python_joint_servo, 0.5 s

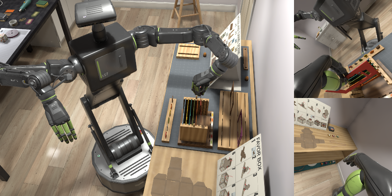R joints 16 114 13 122 104 -70 37, 374 -343 383, 0 0 -100, 100 0 0, 96, tips 15 -12 123, 21 106 124, 4 106 125, -13 107 122, -28 104 102. L joints 98 49 -83 71 129 -105 -100, 479 265 294, 13 -9 -99, 64 77 2, 0, tips 15 -41 125, 24 -54 126, 6 -54 125, -10 -42 59, -22 -41 53. Torso joints 465. Base. Camera 1189 -407 1332, -59 32 -74, 54 84 -7
right.servo_j([0.274, 1.982, 0.222, 2.133, 1.814, -1.224, 0.642])
right.gripper.move(0.096)
right.move_thumb(0.015, -0.012, 0.123)
right.move_index(0.021, 0.106, 0.124)
right.move_middle(0.004, 0.106, 0.125)
right.move_ring(-0.013, 0.107, 0.122)
right.move_little(-0.028, 0.104, 0.102)
left.servo_j([1.718, 0.854, -1.445, 1.246, 2.254, -1.825, -1.745])
left.gripper.move(0.000)
left.move_thumb(0.015, -0.041, 0.125)
left.move_index(0.024, -0.054, 0.126)
left.move_middle(0.006, -0.054, 0.125)
left.move_ring(-0.010, -0.042, 0.059)
left.move_little(-0.022, -0.041, 0.053)
torso.move(0.465)
base.move(0.000, 0.000, 0.000)

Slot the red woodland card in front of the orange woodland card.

right.servo_j([0.274, 1.983, 0.223, 2.132, 1.816, -1.225, 0.641])
left.servo_j([1.706, 0.843, -1.448, 1.249, 2.252, -1.843, -1.791])
left.move_thumb(0.015, -0.046, 0.123)
left.move_index(0.024, -0.052, 0.125)
left.move_middle(0.006, -0.052, 0.124)
left.move_little(-0.021, -0.041, 0.054)
